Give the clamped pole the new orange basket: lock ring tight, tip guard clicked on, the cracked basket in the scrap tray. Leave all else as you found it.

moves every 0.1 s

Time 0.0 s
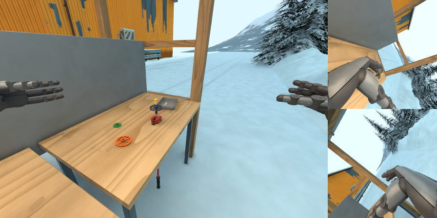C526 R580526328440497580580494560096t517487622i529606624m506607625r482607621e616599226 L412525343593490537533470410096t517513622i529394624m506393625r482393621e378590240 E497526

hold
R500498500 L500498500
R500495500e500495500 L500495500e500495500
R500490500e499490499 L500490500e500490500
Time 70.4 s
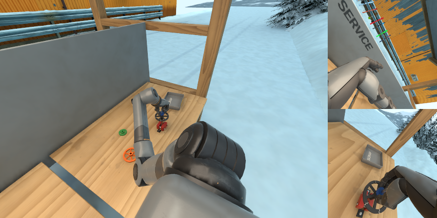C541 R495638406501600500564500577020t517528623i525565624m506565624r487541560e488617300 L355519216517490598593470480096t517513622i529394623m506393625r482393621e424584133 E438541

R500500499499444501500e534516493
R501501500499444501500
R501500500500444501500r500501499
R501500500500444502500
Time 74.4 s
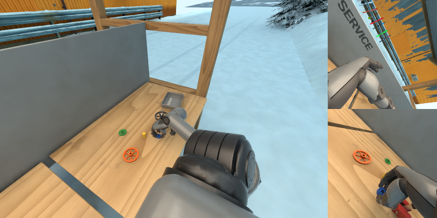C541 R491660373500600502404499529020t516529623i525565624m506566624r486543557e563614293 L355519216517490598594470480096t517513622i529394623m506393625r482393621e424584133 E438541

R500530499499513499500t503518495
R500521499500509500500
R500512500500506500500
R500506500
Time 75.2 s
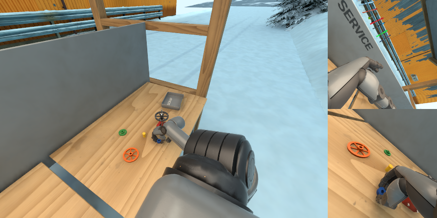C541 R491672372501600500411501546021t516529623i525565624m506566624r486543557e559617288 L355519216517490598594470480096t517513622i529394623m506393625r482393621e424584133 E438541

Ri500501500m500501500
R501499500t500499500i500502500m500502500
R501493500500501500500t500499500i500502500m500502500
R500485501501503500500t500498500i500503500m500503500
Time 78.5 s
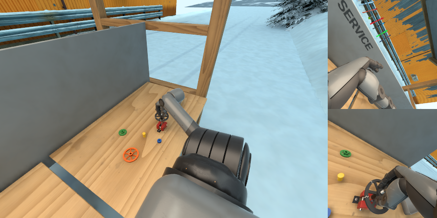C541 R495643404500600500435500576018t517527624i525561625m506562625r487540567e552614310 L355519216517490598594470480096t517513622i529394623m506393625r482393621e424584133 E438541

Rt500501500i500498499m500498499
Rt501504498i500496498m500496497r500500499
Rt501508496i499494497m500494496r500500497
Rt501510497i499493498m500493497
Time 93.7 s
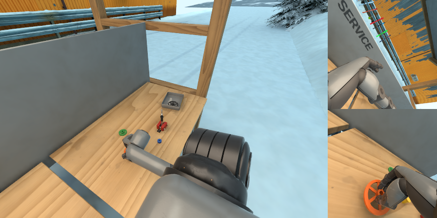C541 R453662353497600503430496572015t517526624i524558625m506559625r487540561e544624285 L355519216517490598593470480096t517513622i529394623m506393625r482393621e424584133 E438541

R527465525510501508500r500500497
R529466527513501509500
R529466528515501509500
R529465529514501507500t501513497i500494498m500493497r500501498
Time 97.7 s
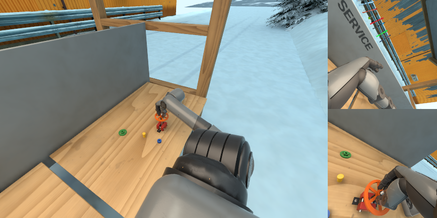C541 R494644405498600500434499575015t516526624i524557625m506558625r486543556e562605314 L355519216517490598594470480096t517513622i529394623m506393625r482393621e424584133 E438541

Rt501499500i500501500m500501500
R500501500500499500500t501499500i500502500
R500500500t501498500i500502500m500502500
R500493500t500498500i500503500m500503500
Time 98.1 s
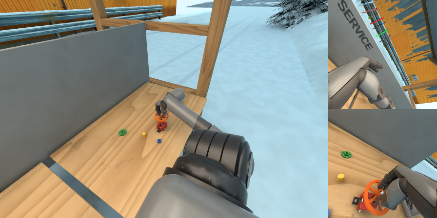C541 R495643405498600500433499574020t517524624i525559625m506560625r486543556e562605314 L355519216517490598594470480096t517513622i529394623m506393625r482393621e424584133 E438541

R500484500500499500500t500495500i501507500m500508500r500499502
R500473500500497500500t500491500i501514500m500514500r500499505
R500465499500496501500t500487500i502518500m500517500r500499505
R500461497501495501500t500485500i502519500m500518500r500499506
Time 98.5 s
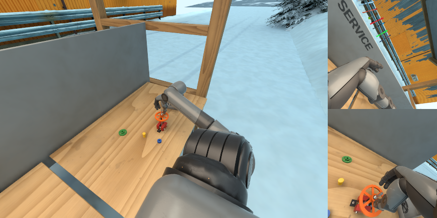C541 R495631404497600500430498571046t517513624i526576625m506576625r487541561e564602316 L355519216517490598594470480096t517513622i529394623m506393625r482393621e424584133 E438541

R500464493502494500500t500483500i502518500m500518500r500499505
R498479477507494500500t500483500i502517500m500517500r500499504
R497496460512494501500t500490500
R498508451516494502500t500497499r500500501
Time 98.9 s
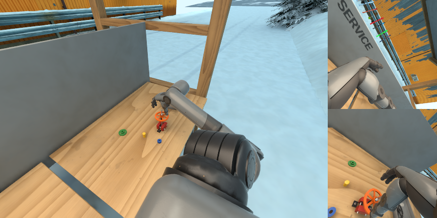C541 R494624393496599514424488564083t516495624i528595625m506595625r487540566e570602309 L355519216517490598593470480096t517513622i529394623m506393625r482393621e424584132 E438541

R498516451516493502500t500502500i500502500r500500501
R497529459509493501500
R497541469501493499500t500501500
R497546481493493497500
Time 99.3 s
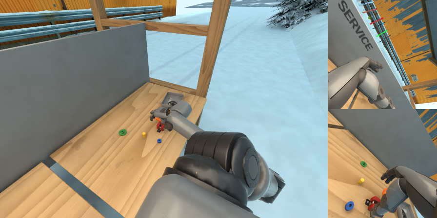C541 R492638377494597523418482554082t517498624i528596625m506596625r487540567e574606289 L355519216517490598594470480096t517513622i529394623m506393625r482393621e424584133 E438541

R498547490486493496500
R498546494484493495500
R499543495486494495500
R499532495491496497500
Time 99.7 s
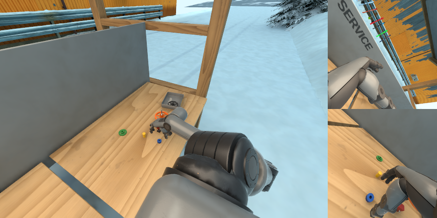C541 R492657373500600502412499548082t517498624i528596625m506596625r487540567e574604295 L355519216517490598594470480096t517513622i529394623m506393625r482393621e424584132 E438541

R499520495496497499500
R500510497
hold
hold
hold
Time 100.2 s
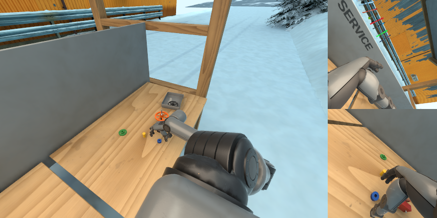C541 R492661372500600500411500546082t517498624i528596625m506596625r487540567e573605296 L355519216517490598594470480096t517513622i529394623m506393625r482393621e424584133 E438541

R500506501t500501500i500498500m500498500
R500512501t500506500i499492500m500492500
R499520502t500510500i499489500m500489500
R499524502t500509500i499489500m500488500
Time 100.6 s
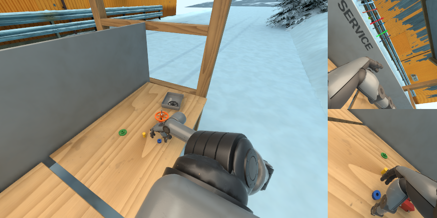C541 R492666373500600500411500546069t517503624i527589625m506589625r487540567e572606297 L355519216517490598594470480096t517513622i529394623m506393625r482393621e424584133 E438541

R500520501499500500500t500509500i499489500m500488500
R500512500t500509500i499489500m500488500
R500506500t500508500i499488500m500488500
Rt500508500i499488500m500487500
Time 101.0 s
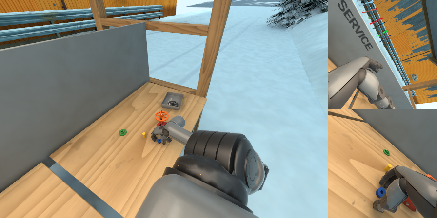C541 R491672373500600499411500546044t517514624i526575625m506574625r487540567e570607297 L355519216517490598594470480096t517513622i529394623m506393625r482393621e424584133 E438541

Rt500509500i499487500m500487500
Rt500510499i499488499m500492499
Rt500512499i499493499m500494499
R500500500t500512500i500496500m500496500
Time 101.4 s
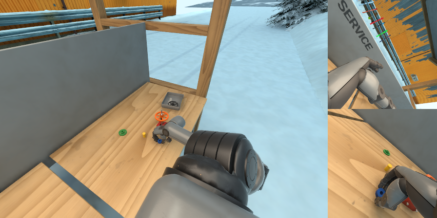C541 R492672373500600499411500546023t517523624i525562625m506563625r487540567e570607297 L355519216517490598594470480096t517513622i529394623m506393625r482393621e424584133 E438541

Rt501506499i500497499m500496499r500500499
Rt501512496i499492497m500493496r500500497
R500500500t502518494i499489496m500489495
R500494500500497500500m500491496r500500497
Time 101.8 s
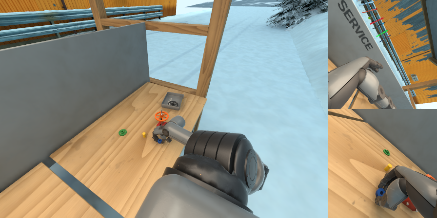C541 R492672373500600499411500546020t517524624i525561624m506561624r487540564e570607297 L355519216517490598594470480096t517513622i529394623m506393625r482393621e424584133 E438541

R500485500501492500500t502515496i499492498m500492497r500500497
R500472502504484501500r500500497
R501461504508478502500r500500497
R502453504513474502500r500500497
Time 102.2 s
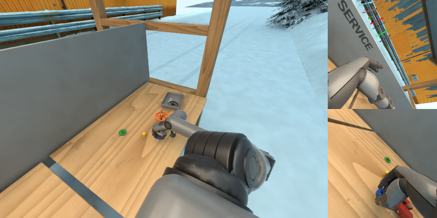C541 R492661374498600506404497526020t517524623i525560625m506561624r487540561e575600302 L355519216517490598594470480096t517513622i529394623m506393625r482393621e424584133 E438541

R502451504517472501500t502518496i499491497m500491497
R501450505517472499500t502520495i499490497m500490496r500501498
R502451509514472497500m500489496r500501498
R502455518505472494500
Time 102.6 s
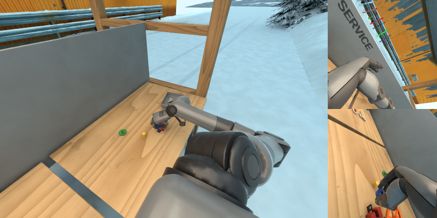C541 R492639377492596528401497484020t517524623i525560625m506561625r487541558e581588308 L355519216517490598594471480096t517513622i529394623m506393625r482393621e424584133 E438541

R501462528497473491500r500501499
R501473539490474490500
R501484545485475491500
R501490542486478493500
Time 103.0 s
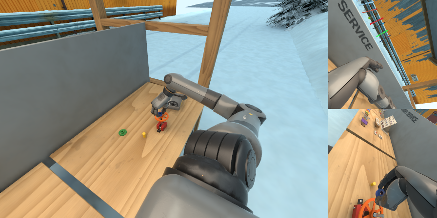C541 R493628392496599514416504446020t517524623i525560625m506561625r487542557e568577332 L355519216517490598594470481096t517513622i529394623m506393625r482393621e424584133 E438541

R501495534490482496500e451482540
R503498529493485497500e453485531
R504498525495487498500
R502498519497490499500
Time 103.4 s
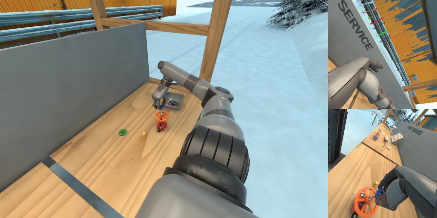C541 R495626405499600501432500427020t517524623i525560625m506561625r487542557e547571347 L355519216517490598594470481096t517513622i529394623m506393625r482393621e424584133 E438541

R500501512499494499500
Rt502518496i499491497m500491496r500501499
Rt501515497i499493498m500492497
hold
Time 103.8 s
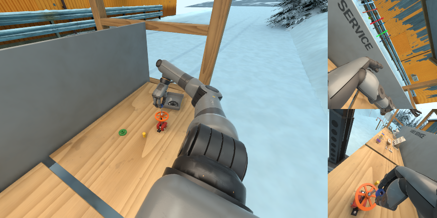C541 R495626407500600499436500423020t517524624i525560625m506561625r486543556e540571348 L355519216517490598593470480096t517513622i529394623m506393625r482393621e424584132 E438541

hold
R501501498t503521494i499490496m500489495r500500501
R502502494t503523494i499489496
R504503491t503523493m500488494
